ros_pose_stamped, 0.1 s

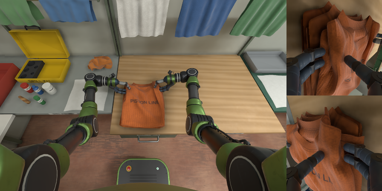R 630 -107 877, 0 63 -78, 0 -78 -63, 35, tips 0 -27 146, 12 25 147, -12 25 147. L 616 120 875, 1 -72 -69, 0 -69 72, 34, tips 0 27 146, 12 -24 146, -12 -25 147. Base. Head 0 58. Camera 104 0 1620, 53 0 -85, 0 -100 0
right_pose: {position: {x: 0.6297, y: -0.1074, z: 0.8767}, orientation: {x: -0.943, y: -0.002, z: -0.001, w: 0.333}}
right_gripper: {position: 0.0345}
right_thumb: {thumb_x: 0.0000, thumb_y: -0.0267, thumb_z: 0.1456}
right_index: {index_x: 0.0115, index_y: 0.0251, index_z: 0.1465}
right_middle: {middle_x: -0.0115, middle_y: 0.0247, middle_z: 0.1465}
left_pose: {position: {x: 0.6159, y: 0.1205, z: 0.8749}, orientation: {x: 0.920, y: 0.002, z: 0.002, w: 0.392}}
left_gripper: {position: 0.0344}
left_thumb: {thumb_x: 0.0000, thumb_y: 0.0270, thumb_z: 0.1455}
left_index: {index_x: 0.0115, index_y: -0.0244, index_z: 0.1465}
left_middle: {middle_x: -0.0115, middle_y: -0.0248, middle_z: 0.1466}
base: {forward: 0.0000, left: 0.0000, turn_left: 0.000}
head: {pan: 0.000, tilt: 1.011}

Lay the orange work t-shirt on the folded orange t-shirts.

right_pose: {position: {x: 0.6288, y: -0.1126, z: 0.8785}, orientation: {x: -0.947, y: -0.002, z: -0.001, w: 0.320}}
right_gripper: {position: 0.0354}
right_thumb: {thumb_x: 0.0000, thumb_y: -0.0276, thumb_z: 0.1457}
right_index: {index_x: 0.0115, index_y: 0.0258, index_z: 0.1463}
right_middle: {middle_x: -0.0115, middle_y: 0.0254, middle_z: 0.1464}
left_pose: {position: {x: 0.6161, y: 0.1258, z: 0.8767}, orientation: {x: 0.925, y: 0.002, z: 0.002, w: 0.380}}
left_gripper: {position: 0.0347}
left_thumb: {thumb_x: 0.0000, thumb_y: 0.0259, thumb_z: 0.1455}
left_index: {index_x: 0.0115, index_y: -0.0262, index_z: 0.1466}
left_middle: {middle_x: -0.0115, middle_y: -0.0255, middle_z: 0.1466}
base: {forward: 0.0001, left: 0.0000, turn_left: 0.000}
